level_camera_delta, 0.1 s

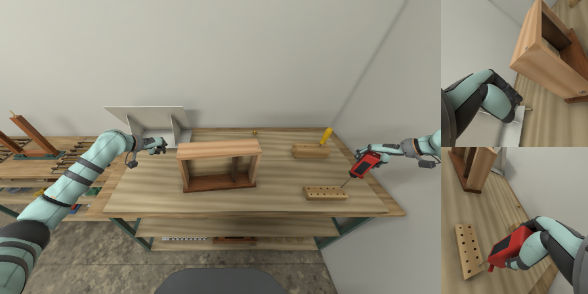R 565 454 394, -10 99 -2, -56 -5 82, 35, tips 2 15 103, 19 61 105, 5 64 106. L -246 464 467, 9 95 29, -74 26 -62, 0, tips 18 -37 68, 15 -40 105, 5 -37 63. Base. Head 0 42. Camera 684, 0 68 73, 100 0 0

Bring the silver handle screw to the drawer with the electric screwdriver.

R500499500500500500485t506524494i498488497m500487496 L500500500500500500500t500500500i500500500m500500500 B500500500
